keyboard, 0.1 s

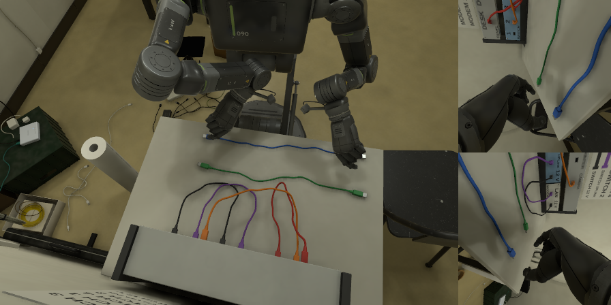R -127 797 480, -71 69 12, -16 0 -99, 36, tips 15 11 125, 15 82 125, 6 43 74, -10 40 66, -22 39 60. L 312 816 366, 68 70 -23, 32 0 95, 37, tips 15 -11 124, 15 -82 125, 6 -44 74, -10 -40 66, -21 -39 60. Camera 1653, -8 90 43, 100 9 0

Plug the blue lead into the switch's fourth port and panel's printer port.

R> f3 e1 x1 L> d1 f2 w3 q1
